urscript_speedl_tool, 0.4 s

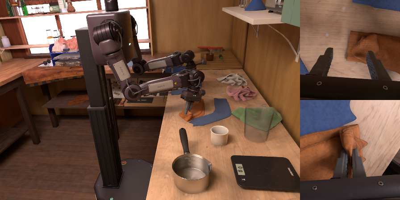R 166 599 1115, -28 95 -13, -86 -31 -40, 7. L 261 544 1341, 25 97 -3, -12 0 -99, 60. Base. Camera 1514, -3 42 91, 100 7 0

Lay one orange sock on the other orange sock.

speedl(in_tool([0.001, -0.016, -0.003, 0.07, 0.01, -0.02]), a=5) # right
rq_move(186) # right
speedl(in_tool([0.000, 0.000, 0.000, 0.00, 0.00, 0.00]), a=5) # left
rq_move(117) # left
set_base([0.000, 0.000, 0.000])
